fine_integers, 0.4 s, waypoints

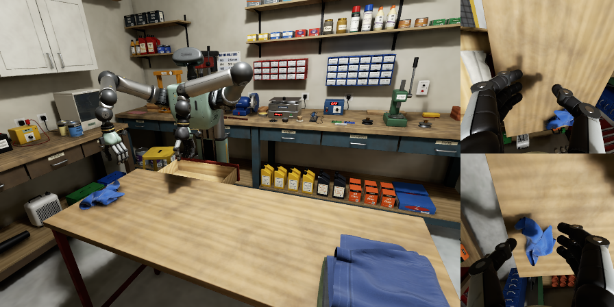R 585 -162 1016, -1 0 -100, 0 100 0, 69, tips 0 -45 145, 23 42 147, 0 42 147, -23 42 147. L 466 168 1024, 21 0 -98, 98 -1 21, 50, tips 0 34 145, 23 -33 146, 0 -33 146, -23 -33 146. Base. Camera 1350 852 1463, -84 -40 -37, -41 91 -5
58539,-16203,101562,-54,-31313,19,6875,0,-4491,14529,2303,4159,14662,0,4154,14655,-2303,4162,14667,46597,16841,102437,21185,21049,2192,4978,0,3449,14508,2303,-3264,14640,0,-3298,14628,-2303,-3304,14649,0,0,0

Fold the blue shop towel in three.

61443,-13775,96785,-2743,-31248,-41,4811,0,-3417,14533,2303,2953,14662,0,2956,14655,-2303,2962,14667,46584,16843,102447,21187,21046,2187,5049,0,3492,14513,2303,-3263,14643,0,-3331,14632,-2303,-3336,14653,-18,2,0
